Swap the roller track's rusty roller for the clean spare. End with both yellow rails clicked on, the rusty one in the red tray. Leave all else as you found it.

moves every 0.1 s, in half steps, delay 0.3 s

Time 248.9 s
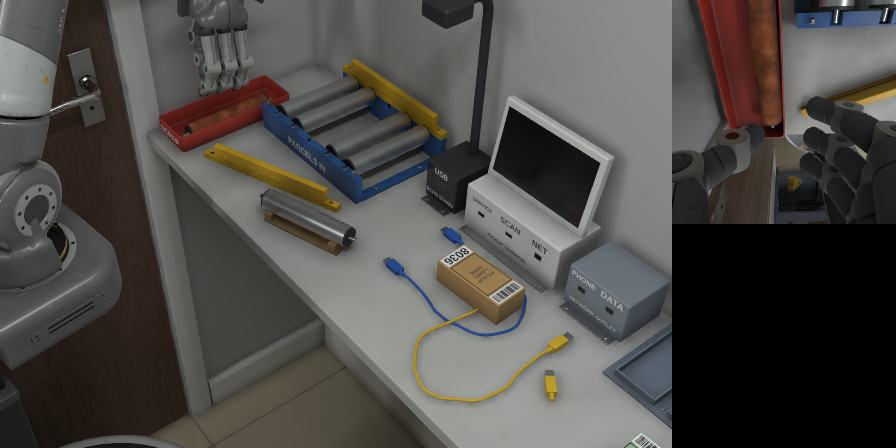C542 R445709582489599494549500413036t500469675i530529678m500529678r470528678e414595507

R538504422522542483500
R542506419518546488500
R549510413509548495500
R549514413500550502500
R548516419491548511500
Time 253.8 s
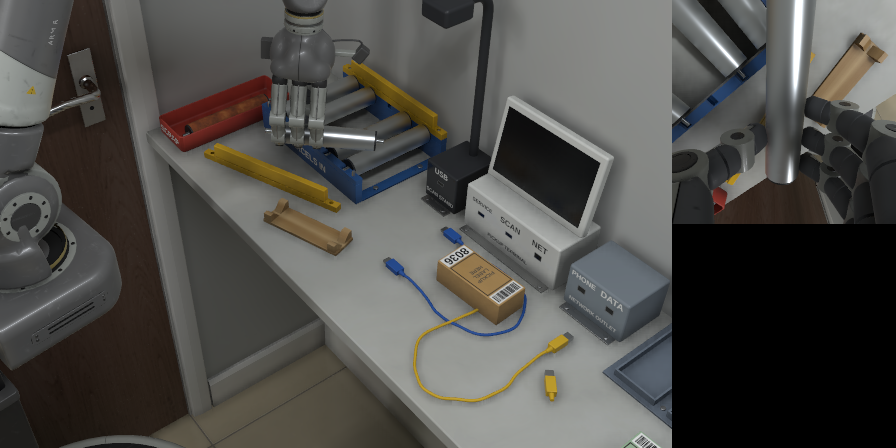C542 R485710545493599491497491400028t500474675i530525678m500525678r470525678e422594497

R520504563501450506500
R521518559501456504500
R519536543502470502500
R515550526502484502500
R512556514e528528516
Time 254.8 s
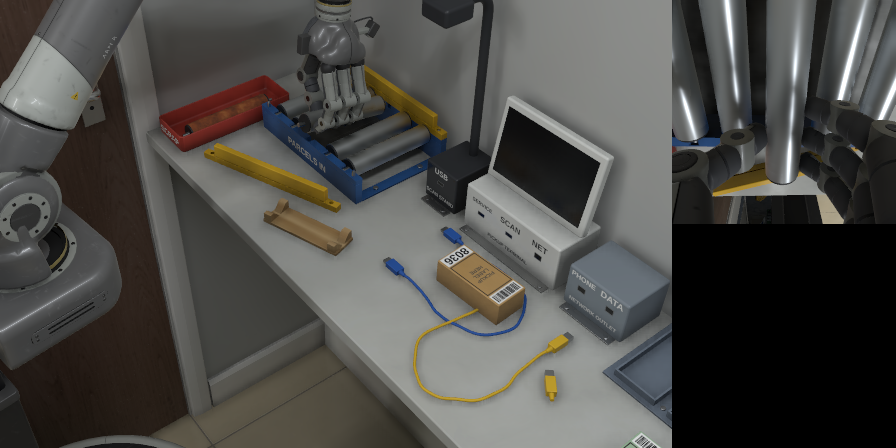C542 R494723570491599486559494419028t500474675i530525678m500525678r470525678e440612514

hold
R504500502502500498500
R507500507
R507500507
R507500505
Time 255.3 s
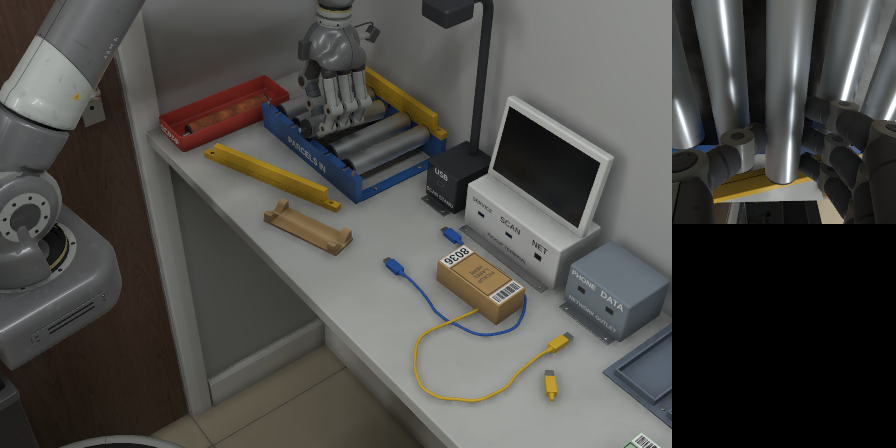C542 R495724570491599486559494420028t500474675i530525678m500525678r470525678e440612515

R506500503
R506500503
hold
hold
hold
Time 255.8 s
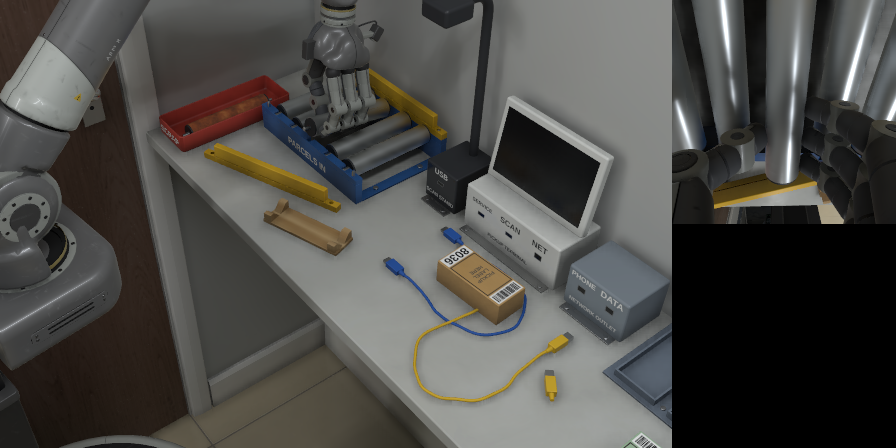C542 R496724572492599486559494419028t500474675i530525678m500525678r470525678e441614515

R504500502502500498500
R507500505
R507502505502500498500
R505502505502500496500
R502502502503500494500
R502504502505500495500
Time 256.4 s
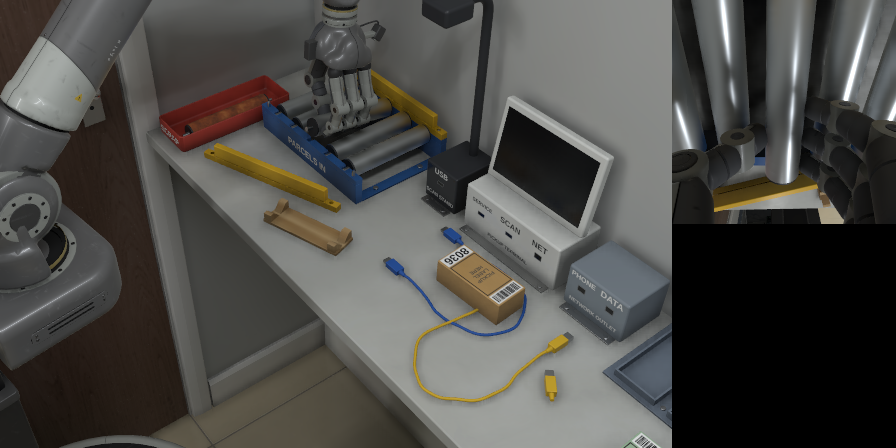C542 R498725572492599487559494419028t500474675i530525678m500525678r470525678e442614516

R500508500505500493500
R500506500505500493500
R500504500505500493500
R500506500505500495500t500526489i500485495m500485495r500485495
Rt500509498i500495499m500495499r500495499
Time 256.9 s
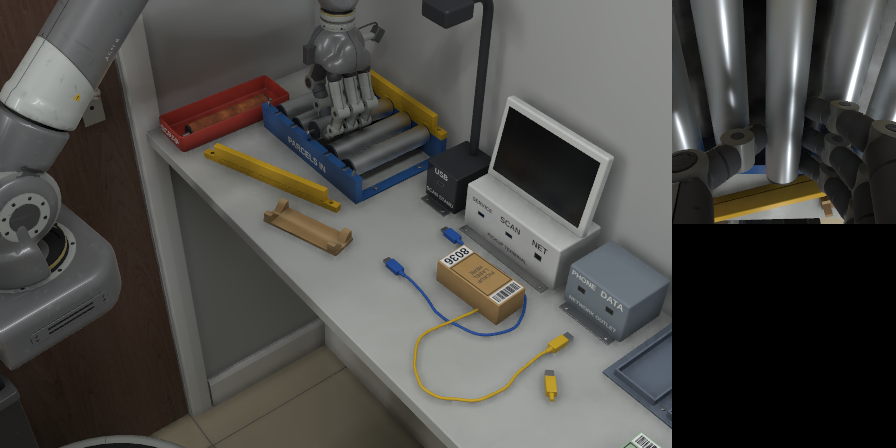C542 R498726573496599490559494419028t500474675i530525678m500525678r470525678e441613515

Rt500499500i500501500m500501500r500501500
Rt500498500i500502500m500502500r500502500
Rt500497500i500503500m500502500r500502500
hold
Ri500502500
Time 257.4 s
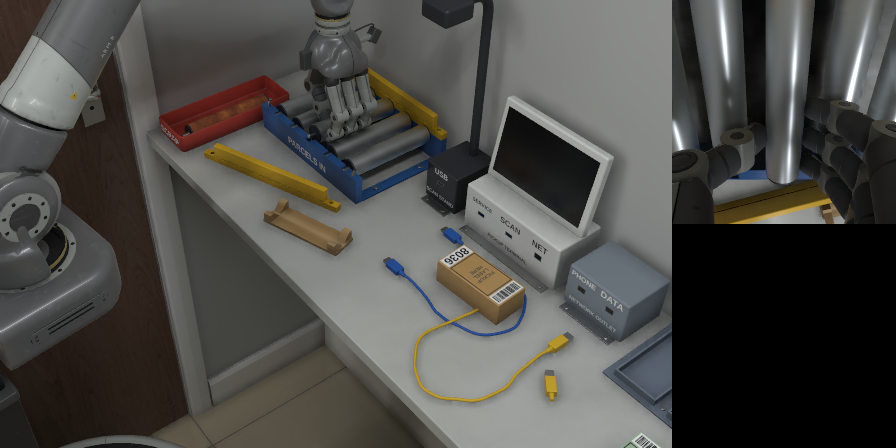C542 R498727572500600493558494419030t500473675i530525678m500526678r470526678e439611514

Rt500496501i500502500
Rt500494501i500504500m500503500r500501500
R498502500t500493501i500505500
R498500500t500492501m500504500
Rt500491501i500505501
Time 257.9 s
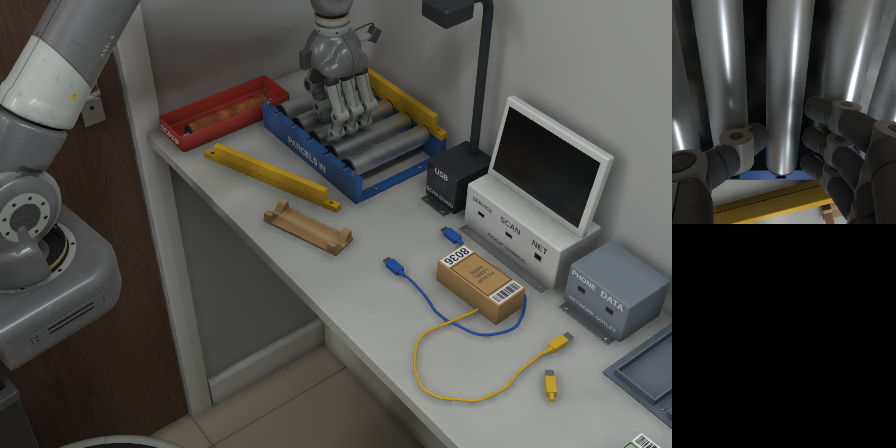C542 R498727573500600493558494419031t500474675i530527678m500527678r470529678e439611514

Rt500491501i500505501
Rt500491501m500503500
Rm500503500
Rt500491502i500505501
R498502502t500491502
